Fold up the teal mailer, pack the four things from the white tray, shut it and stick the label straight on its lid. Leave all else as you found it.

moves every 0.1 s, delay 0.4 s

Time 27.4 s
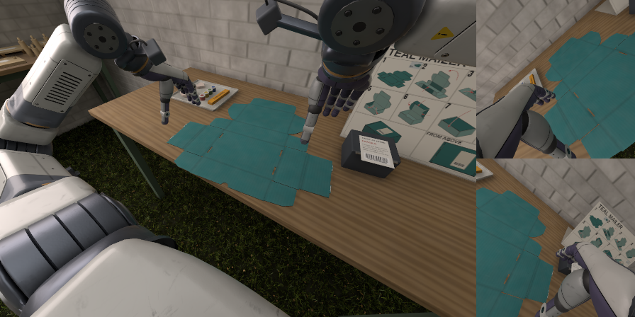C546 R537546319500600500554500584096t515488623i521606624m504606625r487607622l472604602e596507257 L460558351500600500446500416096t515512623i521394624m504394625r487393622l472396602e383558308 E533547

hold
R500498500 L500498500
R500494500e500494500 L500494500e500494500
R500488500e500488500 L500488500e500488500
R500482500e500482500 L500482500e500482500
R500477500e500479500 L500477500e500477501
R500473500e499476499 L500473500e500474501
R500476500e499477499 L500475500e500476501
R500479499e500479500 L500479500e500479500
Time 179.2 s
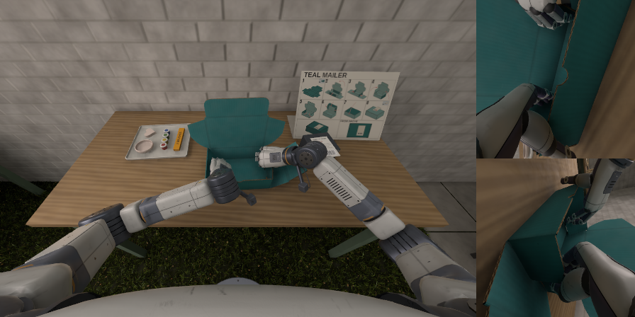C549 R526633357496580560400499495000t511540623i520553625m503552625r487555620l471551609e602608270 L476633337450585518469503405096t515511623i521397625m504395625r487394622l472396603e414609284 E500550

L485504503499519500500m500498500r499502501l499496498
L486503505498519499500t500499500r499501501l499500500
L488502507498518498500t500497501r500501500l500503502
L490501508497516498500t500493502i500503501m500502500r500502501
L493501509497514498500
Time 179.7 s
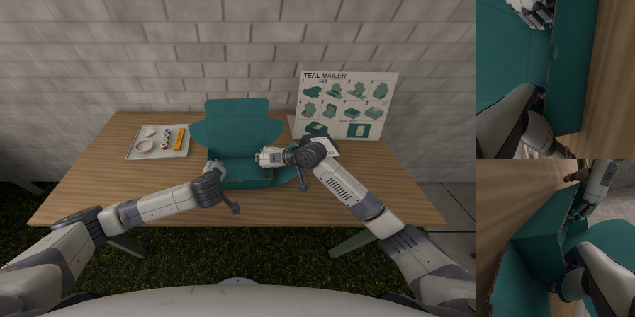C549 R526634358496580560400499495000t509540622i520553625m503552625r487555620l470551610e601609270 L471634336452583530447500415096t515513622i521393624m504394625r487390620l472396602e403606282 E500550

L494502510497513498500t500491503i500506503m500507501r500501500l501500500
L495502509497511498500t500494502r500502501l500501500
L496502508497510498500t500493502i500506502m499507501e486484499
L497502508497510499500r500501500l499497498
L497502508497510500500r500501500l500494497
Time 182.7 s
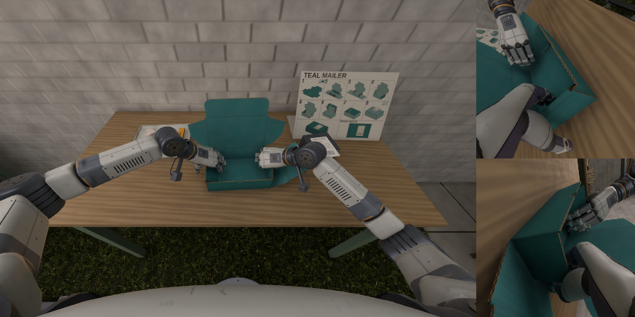C549 R527634358496580560400499495000t509540623i520553625m503552625r487555620l470551610e602609270 L469634348488597523401490488076t515495626i521404626m504403625r488395622l472393601e386580289 E500550

Lt500491498i500509499m500507499r500502500
Lt501488497i500513499m500509499r500502500
Lt501487497i500515499m500511500r500503500l500499500
Lt501487497i500516499m500512500
Lt501488497i499516498m500512499r500503500
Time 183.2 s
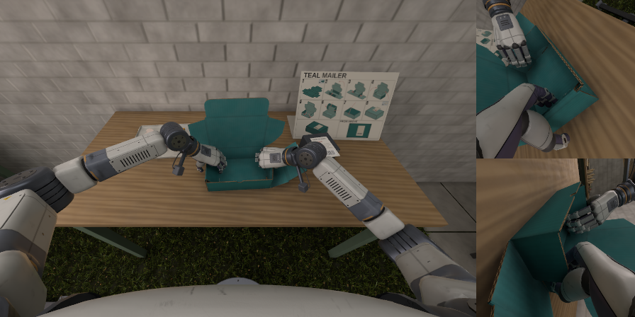C549 R527634358496580560400499495000t509540623i520553625m503552625r487555620l470551610e602609270 L470634349485597518401486493060t515484625i521410626m504408625r488398622l472395602e389579292 E500550

R501514502 Lt501488496i499516497m500512498r500503500l500502501
Lt500489497i499516497m500511499r500503500l500503502
Lt501488496i500516497r500504500l500502501
Lt501487496i500516497m500509499r500504500l501500500
Lt502485495i500516497m500509498r500504500l500502501
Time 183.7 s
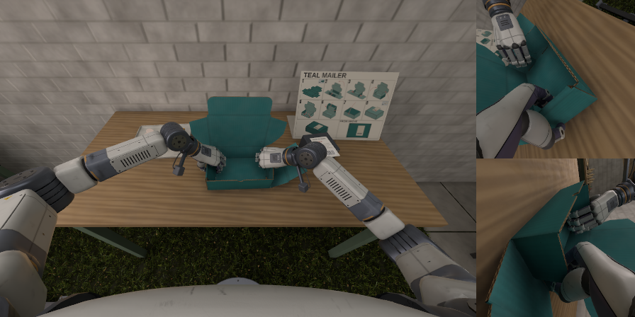C549 R527634358496580560400499495000t510540623i520553625m503552625r487555620l470550610e601609270 L470634349485597518401486493028t517466621i521423626m504422625r488402622l472394601e389579292 E500550

Lt502483494i500516496m500509498r500504500l500502501
Lr500504500
Lt501487495i499514497r500504500l500502501
Lt500490497i499512497r500503500l499502501
L501501503499501500500t501486495i499514497m501508498r500504500l499502501
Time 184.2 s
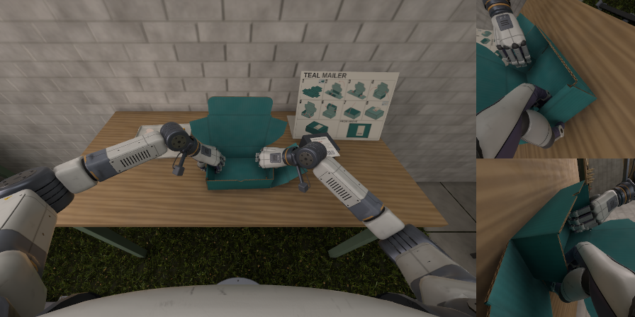C549 R527634358496580560400499495000t510540623i520553625m503552625r487555620l470550610e602609270 L470634349485597518401486493021t516464621i521428625m504428625r488407622l473397603e389579292 E500550

R501512502 L502500507497502500500t501484494i500515497r500504500l499502501
R501510502497500499500 L504499509496502500500t502481492i500515496r500504500l500502501
R500509502 L504500507m500506498r500504500l500502501
R500507502497500499500 L503502504t501478490i499514496m500507498r500504500l500502501
R500506501 L502503502500500498500t501477490r500504500
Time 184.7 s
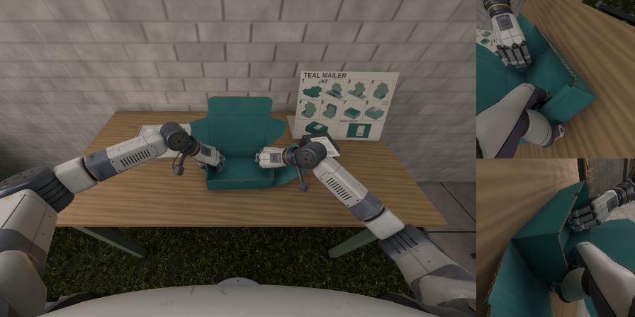C549 R527634358496580560400499495000t510540623i520553625m503552625r487555620l470550610e602609270 L470634349485597517401486494018t517464622i521430625m504430625r488414622l472404607e389579292 E500550

R500505501497499499500i500485493l501500500 L502503501500500497500r500504500l500502501
R500505500 L502503500500500497500m500505499r500504500
L502501500500500497500i500511497r500504500l500502501
L501501500500500496500t502480491m500505498r500504499
L501501500500500495500m500506498r500504499l500502501
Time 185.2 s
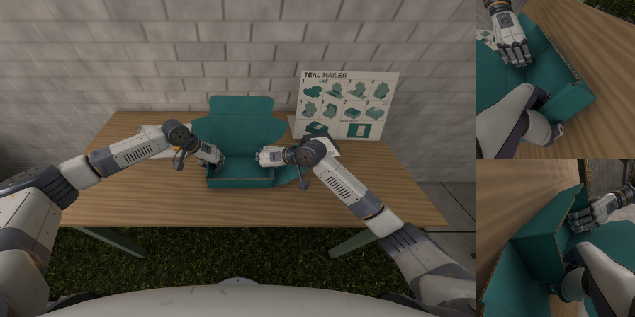C549 R527634358497581558400499496000t511540623i520554625m503552625r487555620l471549609e601608271 L470635351486598515401487495011t517462621i521436624m504435624r488420622l472407608e391579293 E500550

L500502500500500494500t502480491i499512497r500504500
L501501500500500493500e494501494
L501501500501500493500i499512496m500507498r500503500
L501501501501500494500t502480491i499513496r500503500
L501501500500500496500r500503500
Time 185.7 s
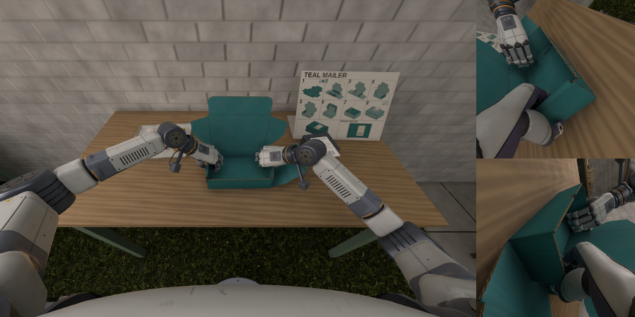C549 R527634357497582557400499496000t511540623i519554625m503552625r487555620l472550610e601608271 L470635350492599515400492495009t517460621i522436625m504435625r488425621l473410609e389580291 E500550

L502501501500500497500m500507497r500503500
Lm500508497r500503500
Lr500503499
hold
Lr500502500
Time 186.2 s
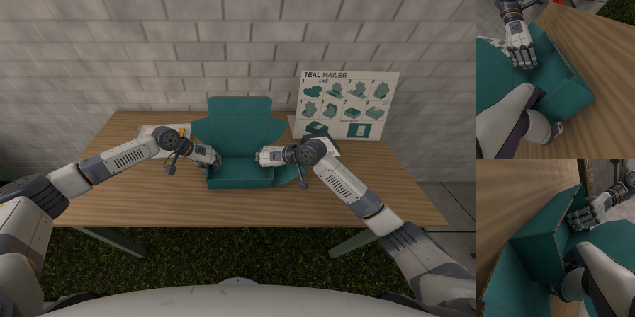C550 R527634357497582557400500496000t511540623i519554625m503552625r487555620l472550610e601608271 L469636350501599515400502495006t516458621i521437625m504436625r488431621l473412609e387581288 E500550

R500505500 Lt502483493
L503500501507501498500t501488496i500509497m500506498
L503500503516501497500t501492497i500507498m500505498
L502500501524500496500t500493498i500504499m500503499
Rt506526488i500484493 L501500498528499496500t500494498
L501501496529498497500t500494498i500502499
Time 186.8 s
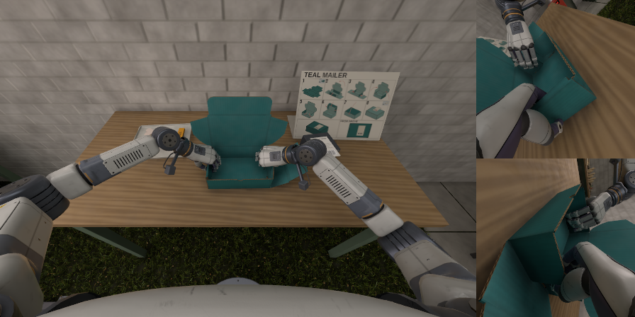C550 R527634357497582557400500496000t511540623i519554625m503552625r487555620l472550610e601608271 L469636350502599516400503495006t516459621i521438625m504437625r488435621l473412609e387582288 E500550

L502501496527498498500t500492497i500503499l500498500
L502503497519499499500t500493498
Ri503483492 L501505498510500500500
L500509499i499502500l500501500
L500513499
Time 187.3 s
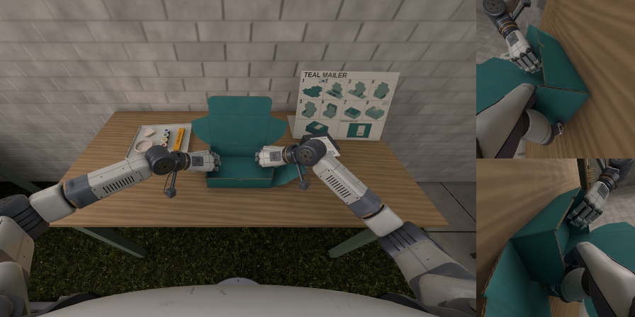C549 R527634357497582557400499495000t510541623i517554625m503552625r487555620l472550610e601608271 L470636352506582556401510497008t516461622i521438625m504437625r488435621l473412609e380585277 E500550

L500516499
L499518499502500501500t500493498i500504499l500501500
L499518500m500502500
Ll500501500
hold
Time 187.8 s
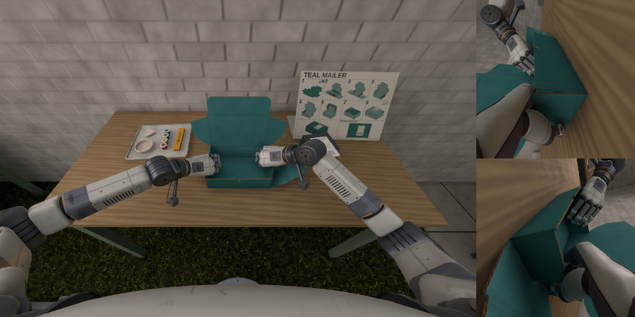C549 R527634358497582557400500496000t511540623i520554625m503552625r487555620l472550610e601608271 L470636352507575565401511497009t516464623i521440625m504439625r488435621l473412609e379588273 E500550

Li500501499l500501500
hold
Rt505525488l501500499 L498518500
L498521500l500501500
L498524500
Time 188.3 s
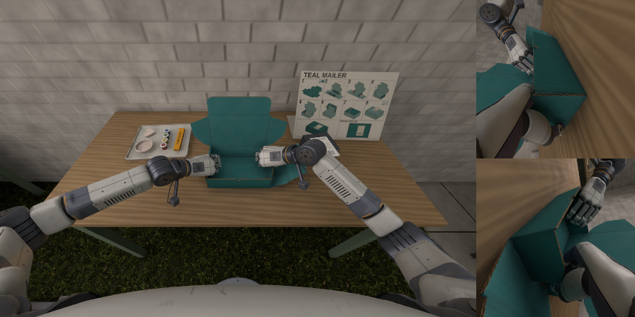C549 R527634358497582558400499496000t511540623i520554625m503552625r487555620l472550610e601608272 L470636352506576565401511497008t514464623i521442624m504440625r488435621l473413609e379589273 E500550

L498527500
L498528501l499501500
L497528501
hold
Ll500501500
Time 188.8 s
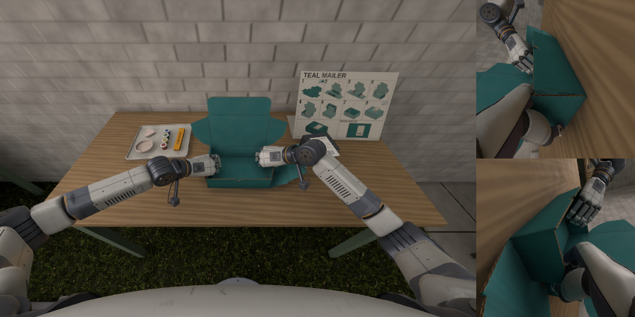C549 R527634358497582557400500496000t511540623i520554625m503552625r487555620l473550609e601608272 L470636352507576565401511496008t514465624i521443624m504441625r488435621l473414609e379589274 E500550

hold
Lt503490497l500501500
L496522501t504482493i500505498m501503498r500501500l500502500
L495514502t506473488i499510496m501505497r500502500
L496509502t506473488l500502500
L496504502m500505498r500502500l500502500
L497503501r500502500l500502500
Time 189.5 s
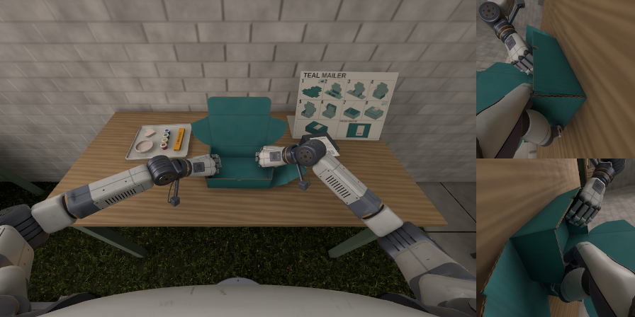C549 R527634358497582558400499496000t511540623i520554625m503552625r487555620l473550609e601608272 L471637352506577563401511496008t512466624i521443623m504441625r488435621l472417609e379589274 E500550

Li500510496l500502500
L498506501t504474488m500506498r500502500l500502500
L498509501r500502499l500502500
L498511501t503474488l500502500
L498514501m500505498r500502500l500502500
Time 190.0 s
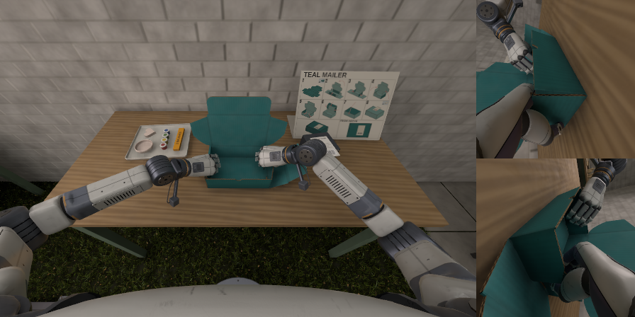C549 R526634357497582557400499496000t511541623i520554625m503552625r487555620l473550609e601608271 L470636351505576564401509496004t514463623i520444623m504442624r488438621l472420609e379589273 E500550

L498517501r500501500l500502500
L497520501t504473488i500509497l500502500
L497522501r500502500l500502500
L497525501r500501500l500502500
Rt504525488 Ll500502500
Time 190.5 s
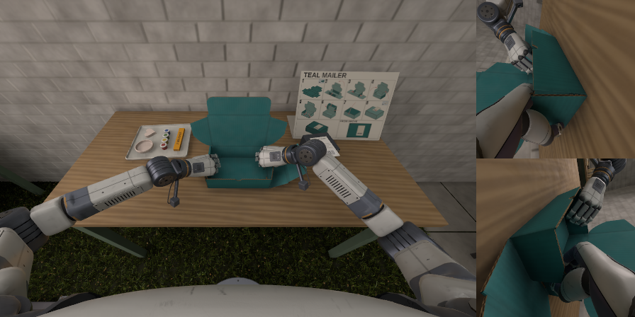C549 R527634358497582557400499496000t511541623i520554625m503552625r487555620l473550609e601608272 L470636352505576565401510496004t514463623i521445623m504443624r488440620l473422609e379589273 E500550

L497525501r500502500l500502500
Lt505473488l500502500
Lt505474488l500502500
Lr500503499l500502500
Lt504476490i499507497m500503499
L496526502506502500500t504477491i499506498r500502499
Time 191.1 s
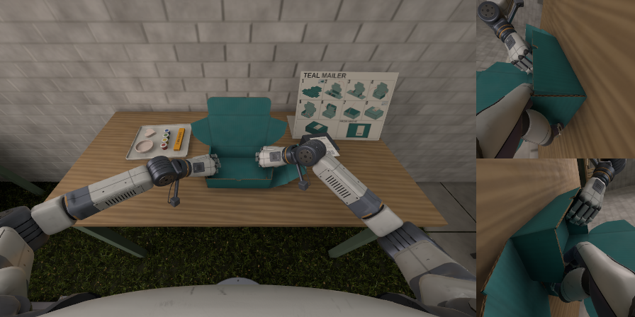C549 R527634358497582557400499496000t511541623i520554625m503552625r487555620l473550609e601608272 L470636352505576564401511496004t514464623i521446623m504443624r488441621l473426609e379589274 E500550

L496527503508502500500t504478491i499505498l500501500
L496527503509501501500t504479492m500502499
L495528504510501501500i500504498l500501500
L495529504511501501500t503480492r500501500l500501500
L495529504
Ll500501500
hold
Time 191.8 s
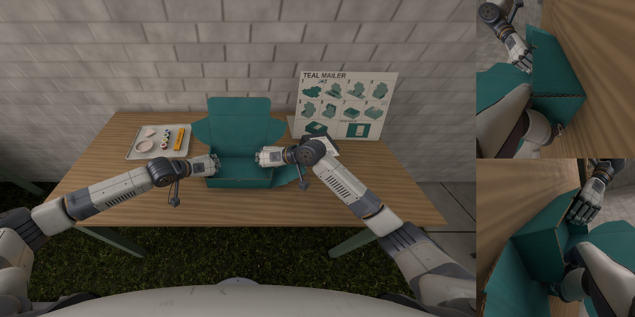C549 R527634358497582557400499496000t511541623i520554625m503552625r487555620l473550609e601608272 L470636352506575566401511496005t514464624i520446623m504443624r488441621l473429609e379590273 E500550

Lr500502499l500501500
Lt502481493
Rt503524489 Li500504499l500501500
Rt502521491i499485494 L495525504506503500500
Rt502520492m501494497r500500501 L494520503502505500500r500501500l500501500
R499504504498500499500t502518492i500486494 L494515503502504500500
R500502504496500499500t502518493 L494510504l500501500
R500501505495499499500t502517493i501487494r500499500 L494509504r500502500
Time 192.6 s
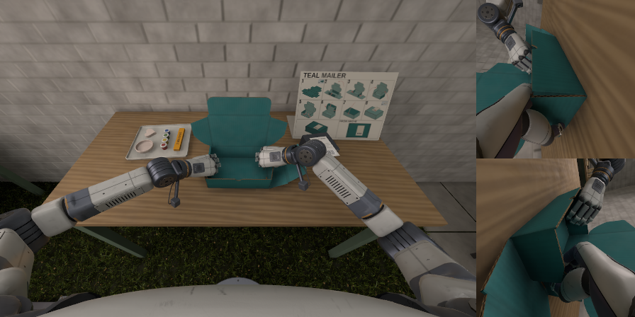C549 R527634358497582557400499496000t511541623i520554625m503552625r487555620l473550609e601608272 L470636353506574567401511496005t515465624i521446623m504443624r488441621l473431609e379590273 E500550

R499501505495499500500m501495497 L495508503504503499500l500501500
R500500504495500500500i499488495
R501499503494500500500r500499500 Lr500503499l500501500
Rt501517494m500495498 Lt502481493
Rt501516494l501499500 L498509501l500501500
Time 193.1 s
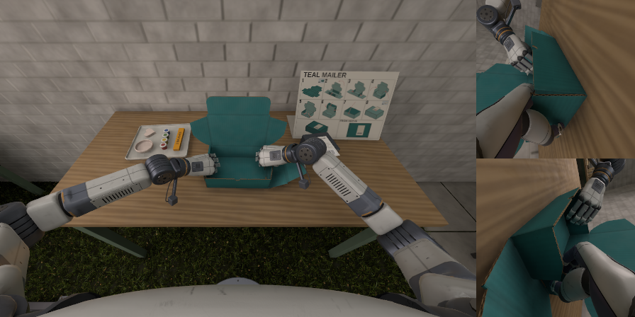C549 R527634357497583555400500496000t510540623i521554625m504552625r487555621l473550609e600607273 L469636352506576564400510498005t514464624i521445624m504443624r488441621l473432609e378586274 E500550

Ri499489495r500499500 L498511501
L498514501l500501500
L498517501t501481493
L498520501t502481493l500501500
L498524501
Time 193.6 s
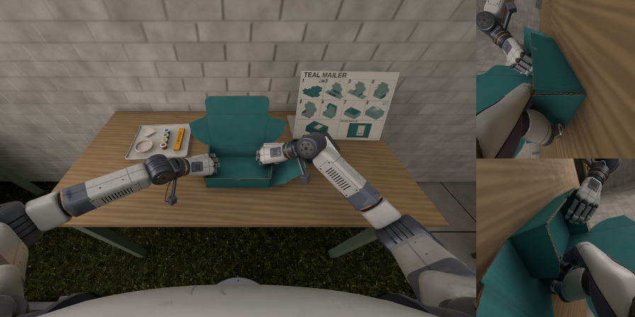C549 R527633358497587549400499495000t511540623i521553625m504553625r487554621l473551609e600606275 L469636352507576565400510500005t515464624i521445624m504443624r487442622l473433609e378586274 E500550

L498527501l500501500
L498528501
Ll500501500
hold
L497527501l500501500
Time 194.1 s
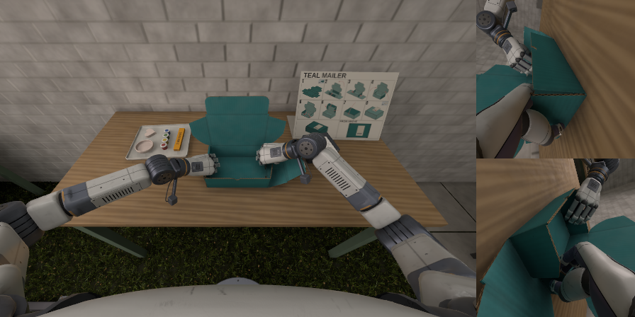C549 R527633358497587549400499495000t511540623i521553625m504553625r487553621l473551609e600606276 L469636353507576565401510499005t515465624i521445624m504443623r487443621l473434609e378586275 E500550

Rr500499500l502498499
Ll500501500
Lt504481493m500501500
L497522501t504484494i500502499
Rr500499500l501500499 L498515501t504486495i500501499m501500500
L498510501t503487496r500501500
L498505501t503488496i499500500
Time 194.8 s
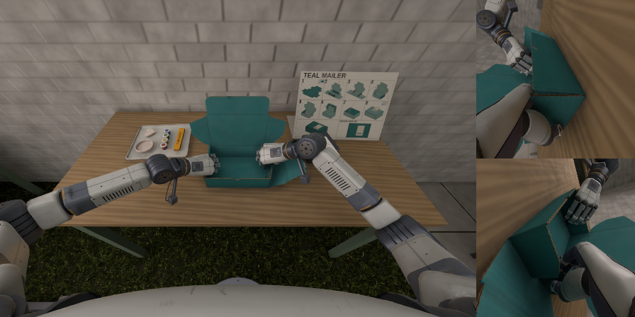C549 R527633358497587549400499495000t511540623i521554625m504552625r487553621l474550609e600606276 L470636353508577564401511499005t513465624i521446623m504444623r487443621l473436609e378586276 E500550

Rr500499500l500501500 L498504501m499500500
L499504501t502489497
L499504500i500501500
Rr501498499 Lt500489497
hold
